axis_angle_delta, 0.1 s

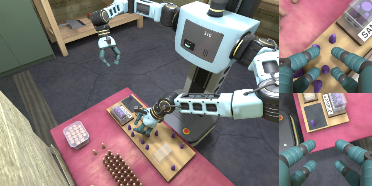R 443 -268 204, 13 48 -87, 97 -26 0, 28, tips 19 -22 131, 19 22 131, -19 22 131, -19 -23 131. L 519 55 66, 35 -35 -87, -70 -71 0, 16, tips 19 16 131, 19 -16 131, -19 -16 131, -19 17 131. Base. Camera 760 349 710, -43 -52 -73, -78 63 0

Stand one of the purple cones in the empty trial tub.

right position: 0.0 0.0 0.0; thumb: 0.0 0.0 0.0; index: 0.0 0.0 0.0; middle: 0.0 0.0 0.0; ring: 0.0 0.0 0.0
left position: -0.1 0.1 -0.1; gripper: 0.8; thumb: 0.0 -0.4 0.0; index: 0.0 0.4 0.0; middle: 0.0 0.4 0.0; ring: 0.0 -0.4 0.0
base: 0.0 0.0 0.0
